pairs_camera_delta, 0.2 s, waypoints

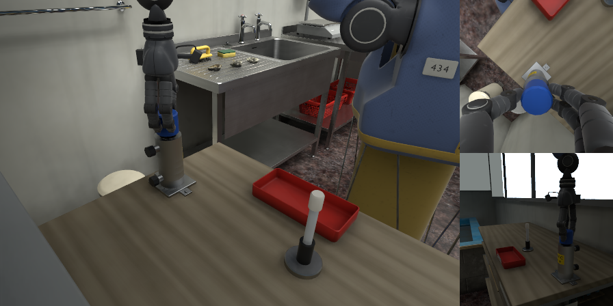R -146 -81 691, -1 86 51, -4 51 -86, 44, tips 0 -35 176, 15 31 177, -15 32 178. Base. Camera 474, 2 -86 -51

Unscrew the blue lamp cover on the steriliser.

position x=+0 y=-1 z=-2 rotation rx=+0.3 ry=-38.6 rz=-22.7 grip=-15 thumb thumb_x=+0 thumb_y=+23 thumb_z=-7 index index_x=+0 index_y=-17 index_z=-5 middle middle_x=+0 middle_y=-18 middle_z=-5 | base forward=+0 left=+1 turn_left=+0.1
